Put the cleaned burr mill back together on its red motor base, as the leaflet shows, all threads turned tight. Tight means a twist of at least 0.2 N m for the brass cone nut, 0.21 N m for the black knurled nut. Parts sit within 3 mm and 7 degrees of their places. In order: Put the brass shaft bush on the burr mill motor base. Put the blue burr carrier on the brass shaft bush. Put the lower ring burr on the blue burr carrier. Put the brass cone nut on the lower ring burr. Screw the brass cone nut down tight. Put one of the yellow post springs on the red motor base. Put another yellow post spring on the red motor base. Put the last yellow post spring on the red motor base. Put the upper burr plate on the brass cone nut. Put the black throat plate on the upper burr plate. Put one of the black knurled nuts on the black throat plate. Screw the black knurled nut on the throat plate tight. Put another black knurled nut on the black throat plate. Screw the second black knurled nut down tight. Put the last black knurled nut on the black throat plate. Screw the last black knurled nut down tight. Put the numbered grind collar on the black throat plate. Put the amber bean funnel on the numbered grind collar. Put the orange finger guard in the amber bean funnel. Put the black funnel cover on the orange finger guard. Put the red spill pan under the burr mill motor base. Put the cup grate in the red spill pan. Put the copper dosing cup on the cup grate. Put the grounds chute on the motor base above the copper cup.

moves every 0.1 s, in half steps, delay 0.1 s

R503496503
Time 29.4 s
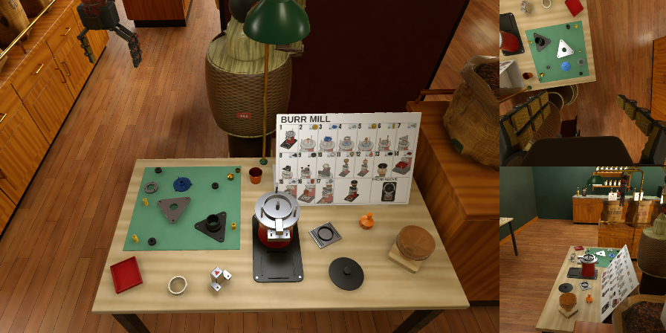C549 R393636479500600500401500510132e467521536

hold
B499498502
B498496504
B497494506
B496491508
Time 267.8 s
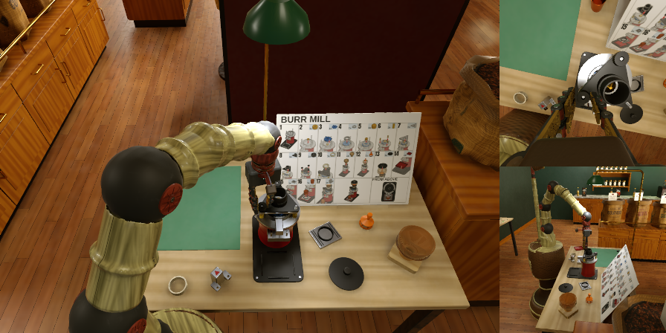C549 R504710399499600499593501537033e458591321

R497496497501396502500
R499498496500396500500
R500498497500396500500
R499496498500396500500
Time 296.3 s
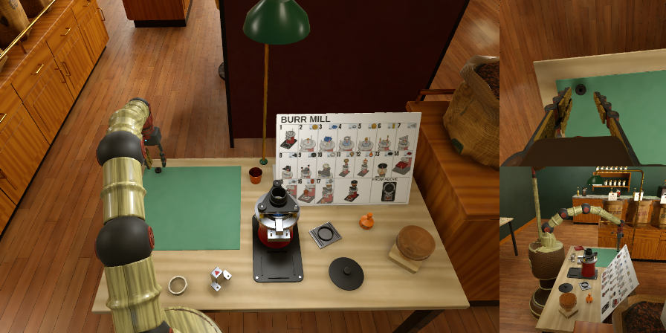C549 R396752482500600500600500496047e419643387

R497498503
hold
hold
hold
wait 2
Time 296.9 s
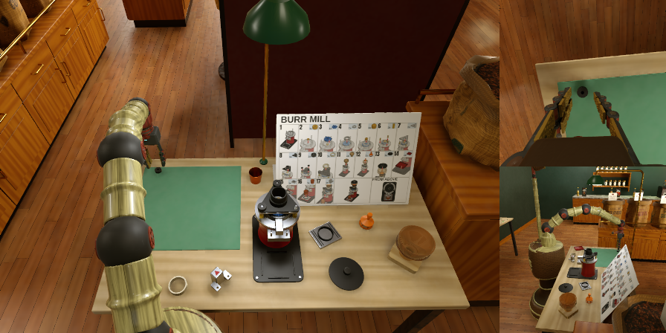C549 R395753483500600500600500496047e418644388

R502498499
hold
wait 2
R499506496
R498516494
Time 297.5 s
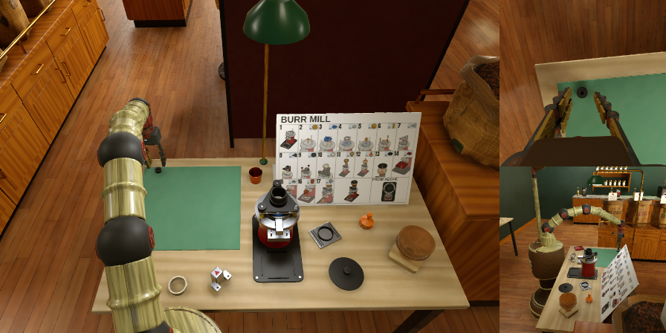C549 R396753484500600500600500496047e418644388

R497526497
R499528498
R500524497
R500514497
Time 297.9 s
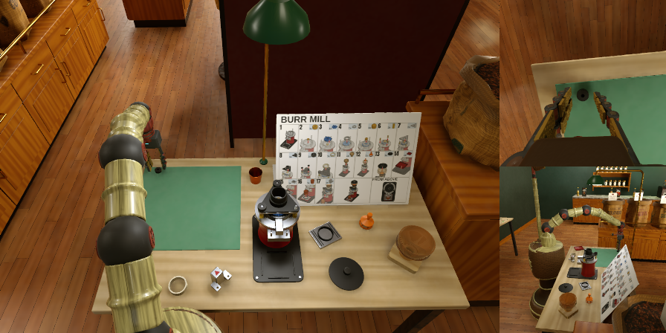C549 R395758484500600500600500496047e418647389

R500506497
R499504496
hold
hold
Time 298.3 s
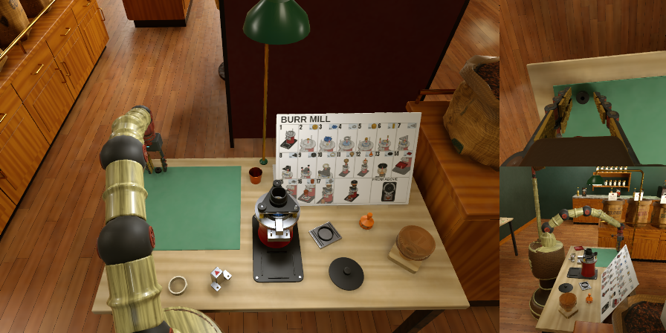C549 R395761483500600500600500496047e418649389

R500496497500500500468
hold
hold
hold
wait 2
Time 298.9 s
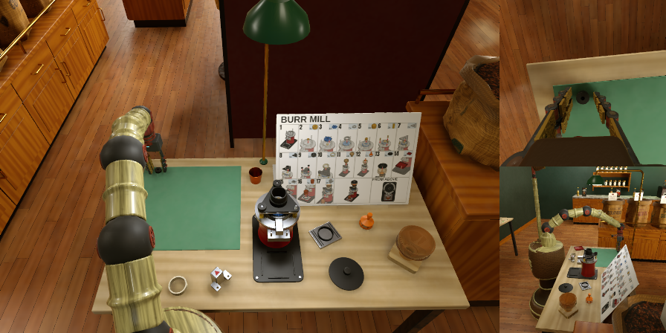C549 R395762483500600500600500496044e418649389

hold
hold
hold
hold
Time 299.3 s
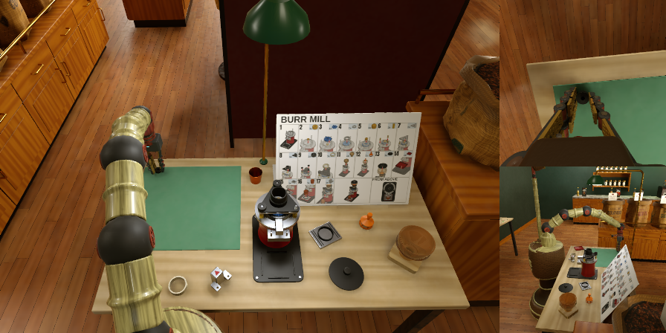C549 R395762483500600500600500496025e418649389

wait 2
R502480496
R508464494500502500500
R523452484500508500500
R540454473500514500500
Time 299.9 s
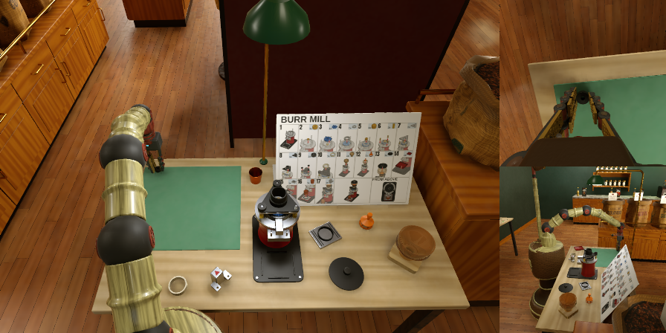C549 R396758483500600500600500495025e418646388

R561454461500518500500
R574452452499522498500
R582450449499526498500
R585450446497528500500
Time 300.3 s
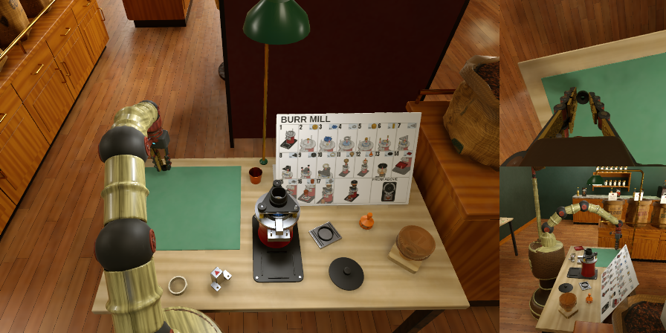C549 R408749476500600501598500483025e425633382

R585450446497528500500
R585450446497528500500
R585450446499528498500
R584450444499526498500
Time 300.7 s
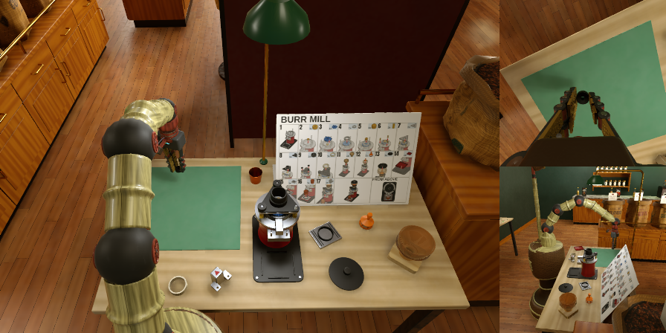C549 R426739465499600501593501463025e434620372

R584450444499526498500
R585450446499528498500
R586450448499528498500
R586450448497528500500
